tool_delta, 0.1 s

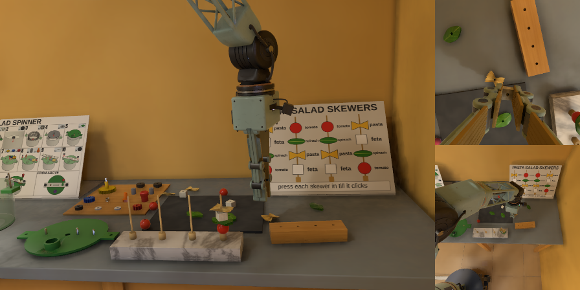R 92 306 864, 2 100 2, -43 3 -90, 20. Base. Camera 404, -1 21 98, 100 6 0

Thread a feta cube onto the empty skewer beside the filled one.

R477540475497498480480 B500500500
